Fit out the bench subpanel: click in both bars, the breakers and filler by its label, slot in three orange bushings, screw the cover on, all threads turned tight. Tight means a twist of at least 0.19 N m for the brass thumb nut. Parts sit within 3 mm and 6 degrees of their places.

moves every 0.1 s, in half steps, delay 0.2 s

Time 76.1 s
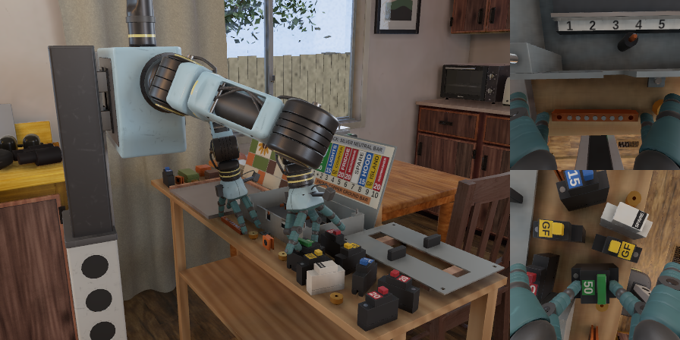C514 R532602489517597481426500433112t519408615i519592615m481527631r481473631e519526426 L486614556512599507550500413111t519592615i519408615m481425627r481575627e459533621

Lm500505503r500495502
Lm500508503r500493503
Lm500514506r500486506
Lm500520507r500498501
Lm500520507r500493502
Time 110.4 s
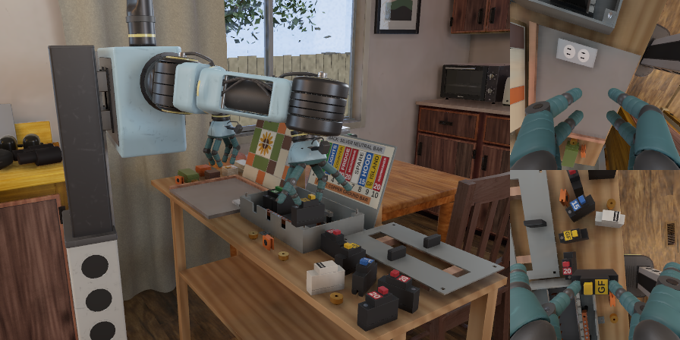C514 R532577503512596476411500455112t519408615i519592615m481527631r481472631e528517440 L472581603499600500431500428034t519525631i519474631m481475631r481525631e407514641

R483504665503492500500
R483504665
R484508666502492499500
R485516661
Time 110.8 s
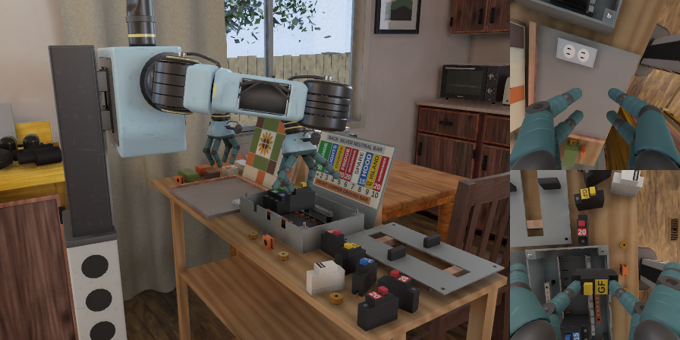C514 R530578529512596476412499452112t519408615i519592615m481527631r481472631e532520467 L472581603500600500431500428034t519525631i519474631m481475631r481525631e407514640

R486538645503494498500
R488560621504494499500
R492568582
R497562544
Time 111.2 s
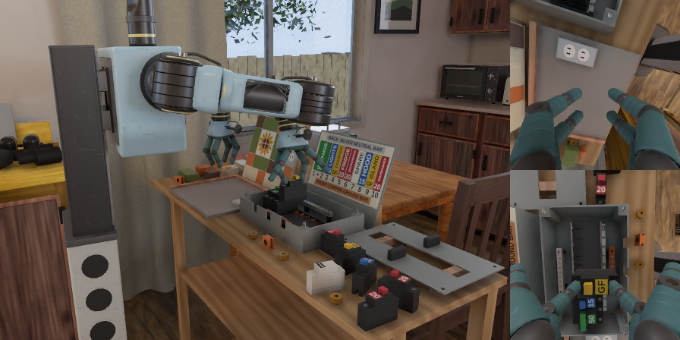C514 R528582551513596476414499449112t519408615i519592615m481527631r481472631e529521486 L472581603500600500431500428034t519525631i519474631m481475631r481525631e407514640

R500542517
hold
hold
hold
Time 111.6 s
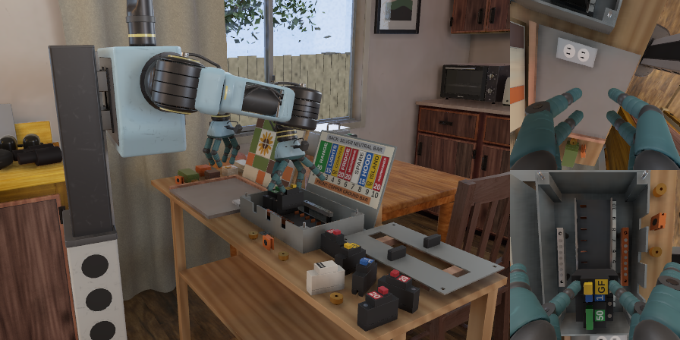C514 R527591560513597477415499448112t519408615i519592615m481527631r481472631e524525496 L472581603500600500431500428034t519525631i519474631m481475631r481525631e407514641

hold
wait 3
R499498496
R500498493
hold
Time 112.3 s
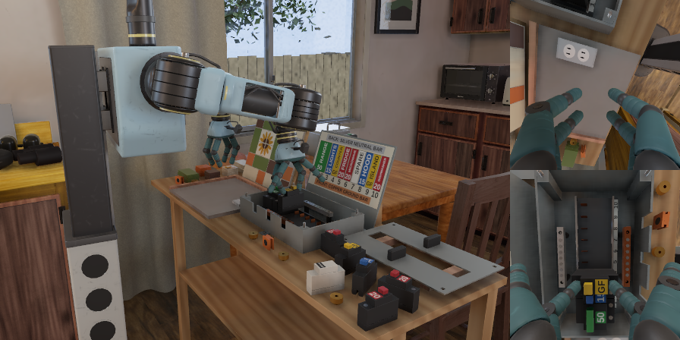C514 R527591560513597478415500448112t519408615i519592615m481527631r481472631e523526496 L472581603500600500431500428034t519525631i519474631m481475631r481525631e407514640

hold
hold
hold
R501502504495502506500
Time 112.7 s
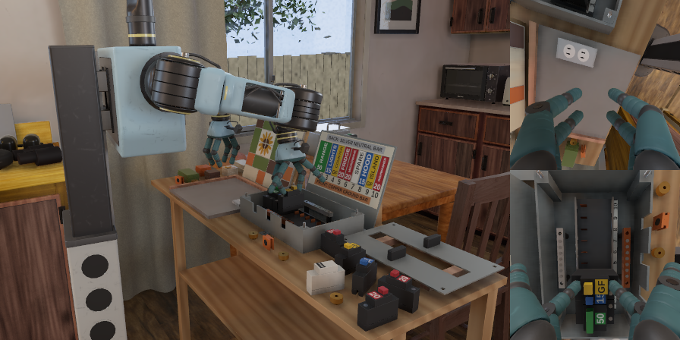C514 R528591559513597478415500448112t519408615i519592615m481527631r481472631e524526496 L472581603500600500431500428034t519525631i519474631m481475631r481525631e407514640

R500508510492502513500
R500514510492502513500
R499520506
R498520501
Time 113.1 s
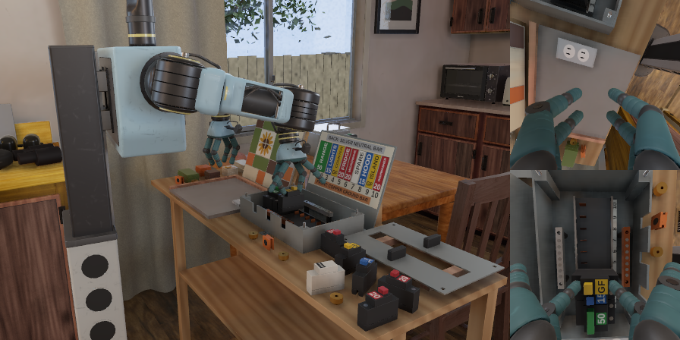C514 R528593561508596475414494449112t519408615i519592615m481527631r481472631e522526499 L472581603500600500431500428034t519525631i519474631m481475631r481525631e407514640

R500518497500500500500
R504512499
R507506503
R500504500506500491500
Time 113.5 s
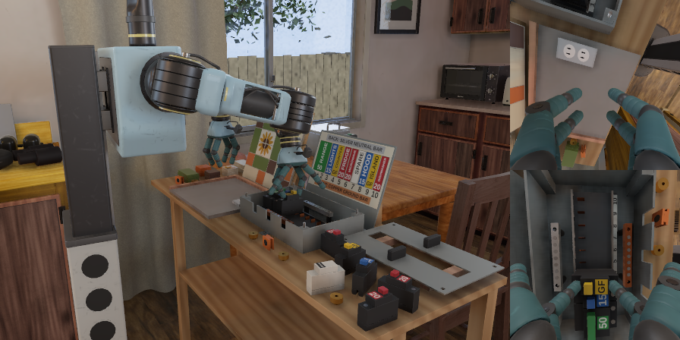C514 R528596561507596474414492449112t519408615i519592615m481527631r481472631e521528500 L472581603500600500431500428034t519525631i519474631m481475631r481525631e407514640

R492508496510500486500
R490514493510500486500
R493520493
R495524493
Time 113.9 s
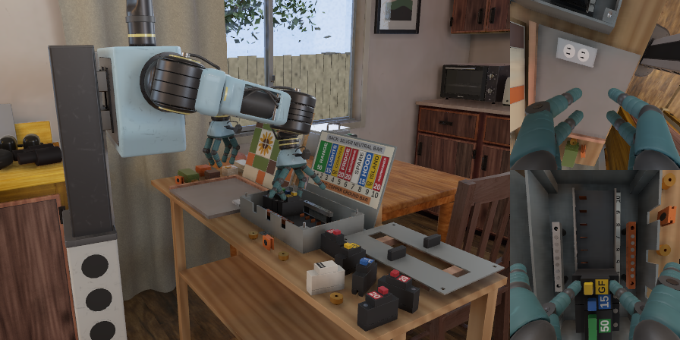C514 R528597561511596476414497449112t519408615i519592615m481527631r481473631e521528500 L472581603500600500431500428034t519525631i519474631m481475631r481525631e407514640

R497530495
hold
hold
R499516498
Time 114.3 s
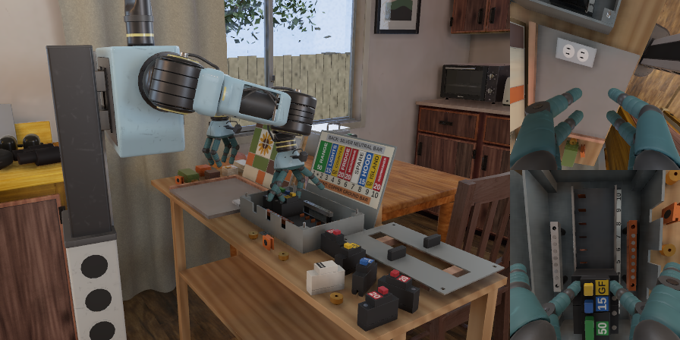C514 R527598561513597479414501449112t519408615i519592615m481527630r481473630e522529498 L472581603500600500431500428034t519525631i519474631m481475631r481525631e407514641

R499508498
R499500498
R499494498
hold
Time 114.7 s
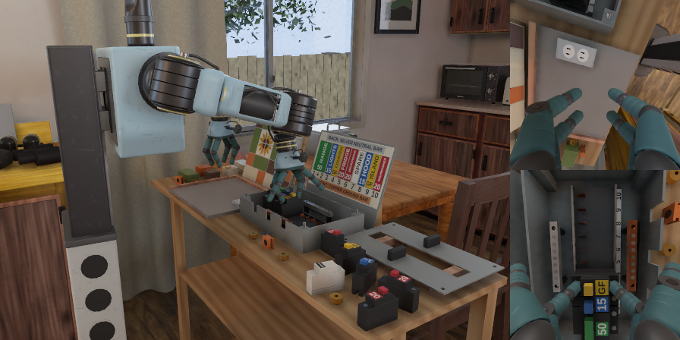C514 R527598561513597479414500449112t519408615i519592615m481527631r481473630e522529498 L472581603500600500431500428034t519525631i519474631m481475631r481525631e407514640

R498496497
hold
hold
hold
Rm500510500r500489500
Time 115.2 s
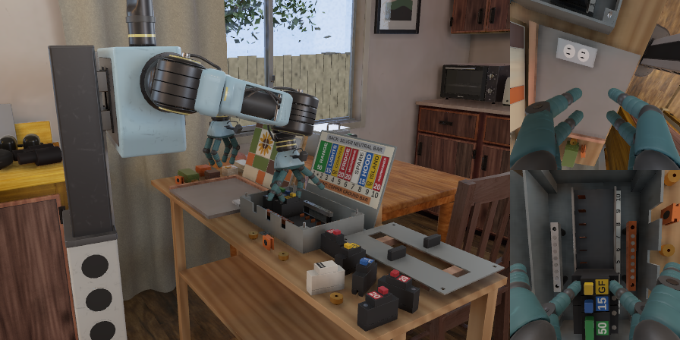C514 R527597561514597478414500449112t519408615i519592615m481527631r481473631e522528498 L472581603500600500431500428034t519525631i519474631m481475631r481525631e407514640

Rm500515499r500486499
Rm500515499r500485499
Rm500509500r500492500
Rm500499500r500501500
Rm500494501r500505501
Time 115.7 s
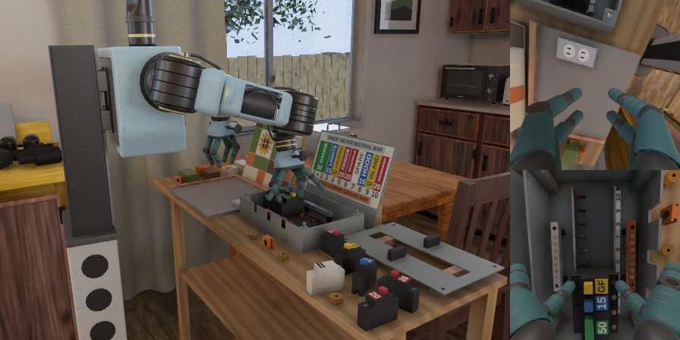C514 R527597561514597478414500449112t519408615i519592615m481540631r481460630e522528498 L472581603500600500431500428034t519525631i519474631m481475631r481525631e407514640

Rm500494500r500506500
hold
Rm500498500r500502500
hold
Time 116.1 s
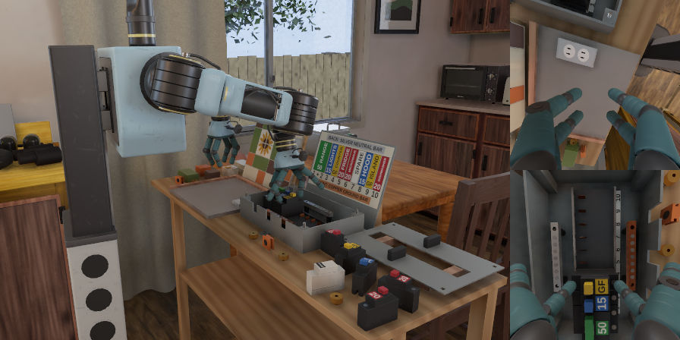C514 R527597561514597478414500449112t519408615i519592615m481536631r481464631e522528498 L472581603500600500431500428034t519525631i519474631m481475631r481525631e407514640

hold
Rm500515500r500485500
hold
Rm500515500r500486500
Rr500492500
hold
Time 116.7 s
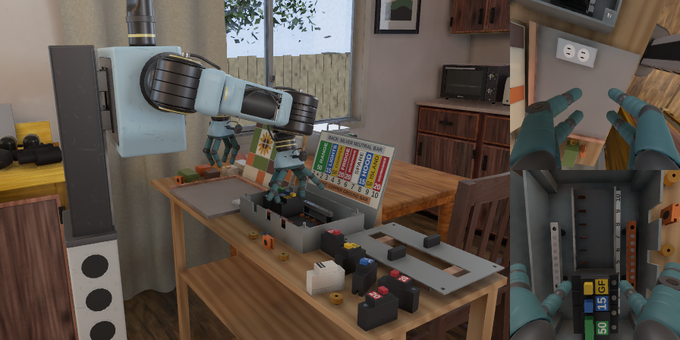C514 R527597561514597478414500449112t519408615i519592615m481547631r481453631e522528498 L472581603500600500431500428034t519525631i519474631m481475631r481525631e407514640

hold
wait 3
R503486483
R507472465
R518468428501500502500
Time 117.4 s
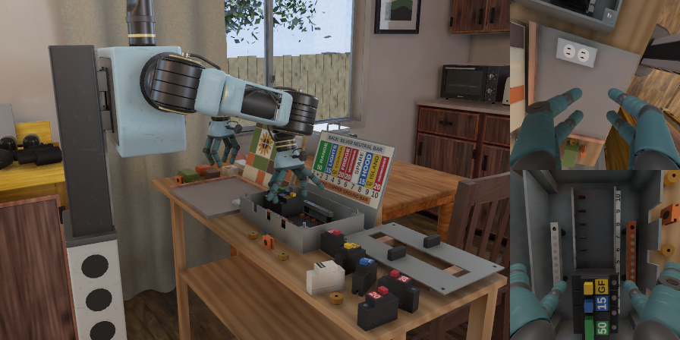C514 R527597560514597478414500449112t519408615i519592615m481551631r481449631e522528497 L472581603500600500431500428034t519525631i519474631m481475631r481525631e407514640

R526472393
R533482363502502503500
R535490347502502503500
R536494341502502503500
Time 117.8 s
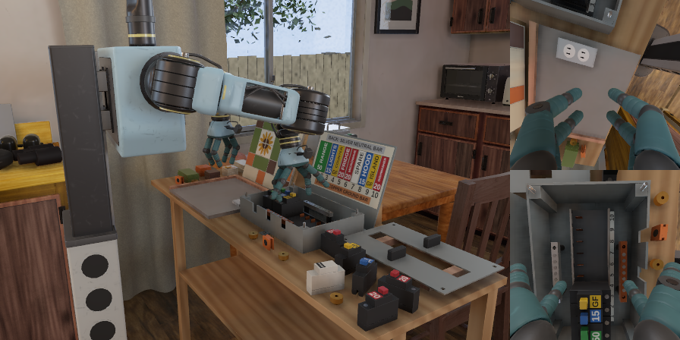C514 R530593549513597479414501449112t519408615i519592615m481551631r481449631e527526488 L472581603500600500431500428034t519525631i519474631m481475631r481525631e407514640

R537496338502502503500
R537496338502502503500
R536498337502502503500e479472343
R536498337502502503500
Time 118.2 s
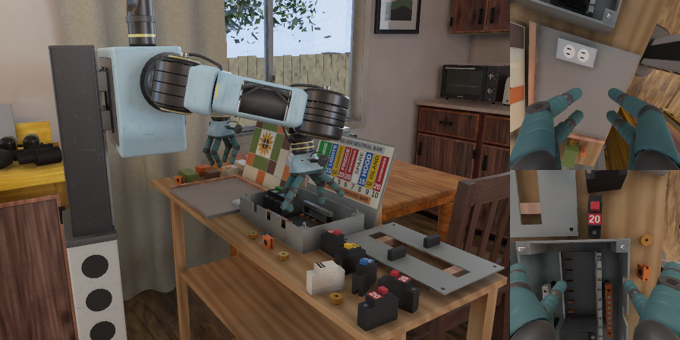C514 R536592525512597481414501449112t519408615i519592615m481551631r481449631e532524463 L472581603500600500431500428034t519525631i519474631m481475631r481525631e407514640

R537498338502502503500
R537498338502502503500
R537498338502502503500
R537498338
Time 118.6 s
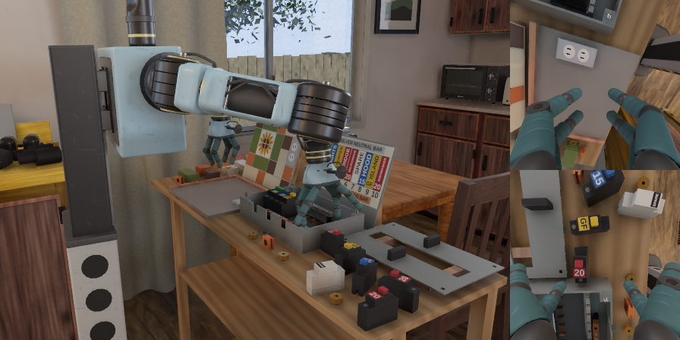C514 R542592499510598483413501450112t519408615i519592615m481551631r481449631e527520438 L472581603500600500431500428034t519525631i519474631m481475631r481525631e407514640

R538498340502500503500
R536498341
R536498341503502500500
R536498341503502500500
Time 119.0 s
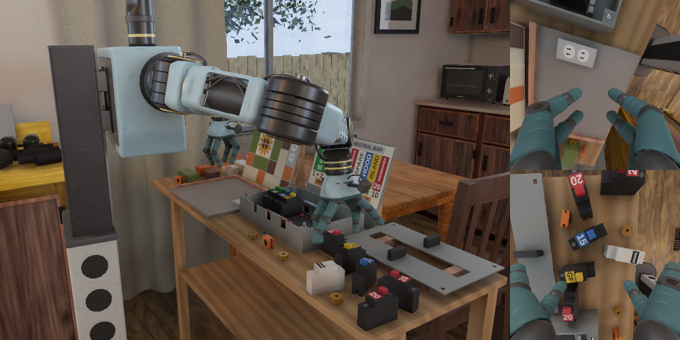C514 R549592471508599485413500450112t519408615i519592615m481551631r481449631e510515414 L472581603500600500431500428034t519525631i519474631m481475631r481525631e407514640

R536498341503502500500
R535502347503502500500
R532508359
R524514392
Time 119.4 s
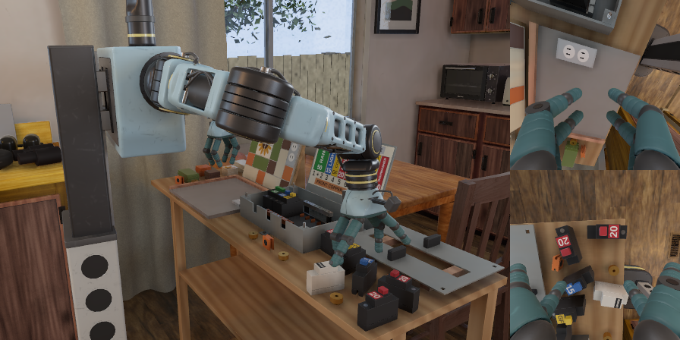C514 R555592446507599487413500451112t519408615i519592615m481551631r481449631e497511405 L472581603500600500431500428034t519525631i519474631m481475631r481525631e407514640

R516518427500500500500
R506516461
hold
hold
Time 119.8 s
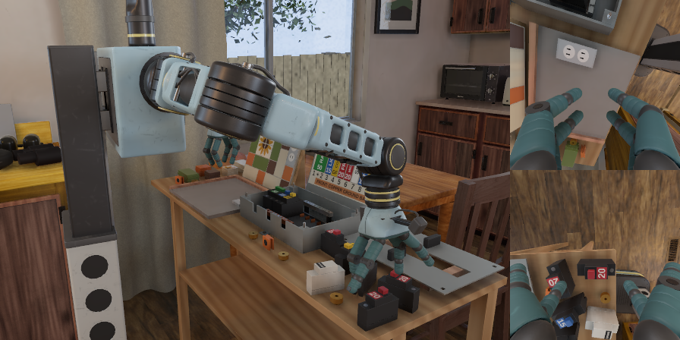C514 R559594431507599488413500451112t519408615i519592615m481551631r481449631e494510403 L472581603500600500431500428034t519525631i519474631m481475631r481525631e407514640

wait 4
R498498504
hold
R498498504
hold
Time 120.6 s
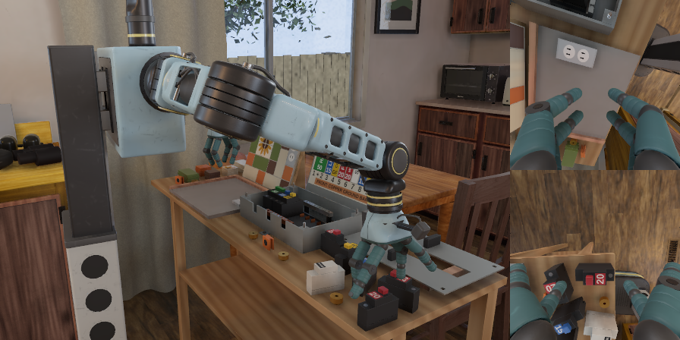C514 R559595431507599488413500451112t519408615i519592615m481551631r481449631e494510403 L472581603500600500431500428034t519525631i519474631m481475631r481525631e407514640

hold
hold
R497510500500502500500
R494524499
R494546499
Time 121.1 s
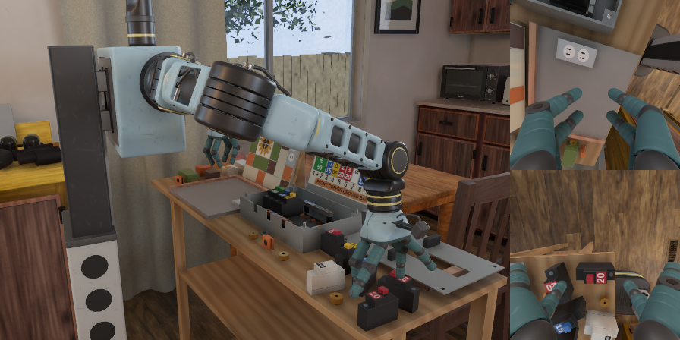C514 R559595431507599488413500451112t519408615i519592615m481551631r481449631e494510403 L472581603500600500431500428034t519525631i519474631m481475631r481525631e407514640

R496560498
R497558500
R497548500
R498530501
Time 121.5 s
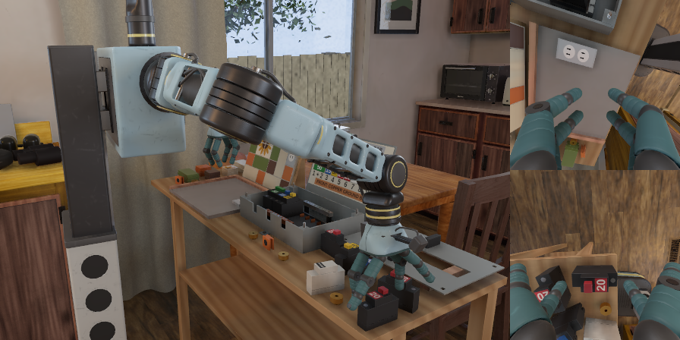C514 R559602431506599488412500452112t519408615i519592615m481551631r481449631e496512404 L472581603500600500431500428034t519525631i519474631m481475631r481525631e407514640

hold
hold
hold
hold
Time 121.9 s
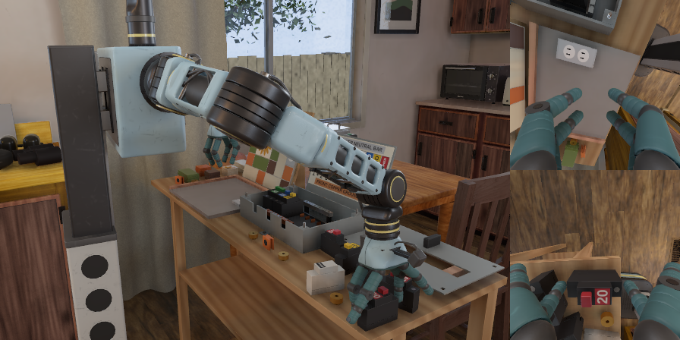C514 R558607431506599488412500452112t519408615i519592615m481551631r481449631e498513405 L472581603500600500431500428034t519525631i519474631m481475631r481525631e407514641

Rm500492500r500508500
Rm500480501r500520501
Rm500483502r500517502
Rm500481499r500501499
Rm500481499r500517499
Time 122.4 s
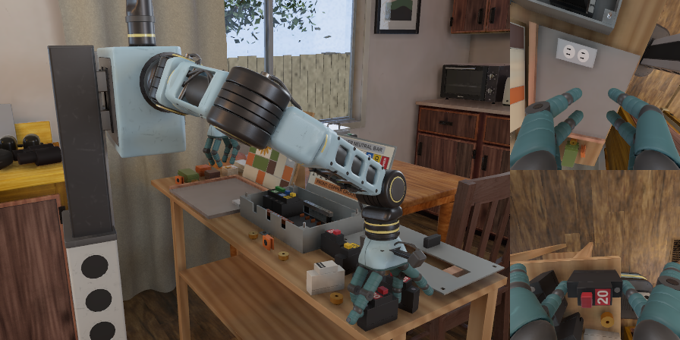C514 R558607431507599488412500452112t519408615i519592615m481544632r481455632e498513405 L472581603500600500431500428034t519525631i519474631m481475631r481525631e407514641

Rr500521499
Rm500486500r500525500
Rr500524500
Rm500485499r500522499
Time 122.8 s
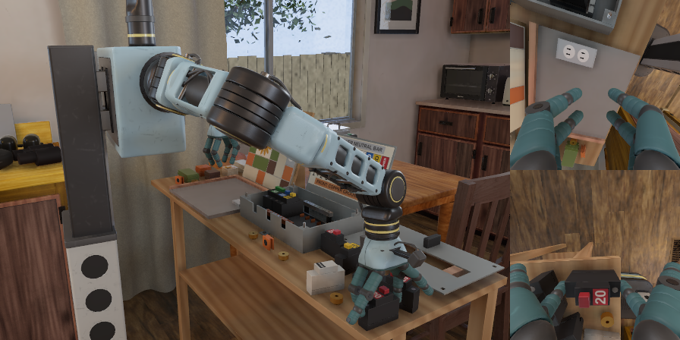C514 R559607431506599488412500452112t519408615i519592615m481542632r481454632e498513405 L472581603500600500431500428034t519525631i519474631m481475631r481525631e407514640

Rm500482499r500520499
Rr500519499
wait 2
R497478500
R498454501
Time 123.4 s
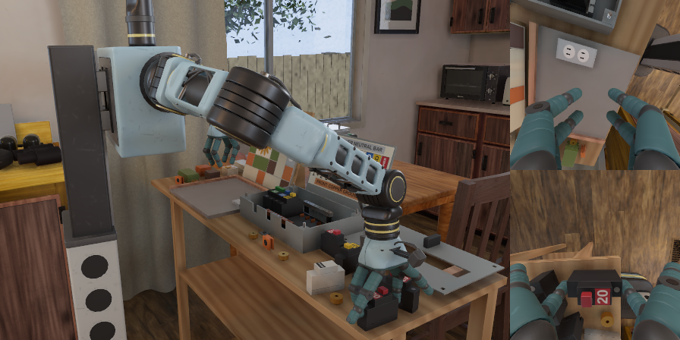C514 R558607431506599488412500452112t519408615i519592615m481544633r481455632e498513405 L472581603500600500431500428034t519525631i519474631m481475631r481525631e407514641

R496414508
R494384522
R485378555
R476392591
